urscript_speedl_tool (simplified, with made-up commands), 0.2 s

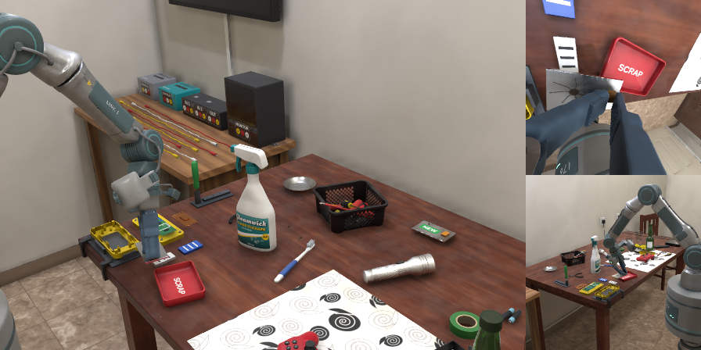R -293 706 1118, 5 91 -42, 41 -40 -82, 9. Base. Camera 780, -2 42 91, 100 5 0

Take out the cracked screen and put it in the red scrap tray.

speedl(in_tool([0.083, 0.209, 0.086, 0.03, -0.10, 0.22]), a=5)
rq_move(233)
set_base([0.000, 0.000, 0.00])
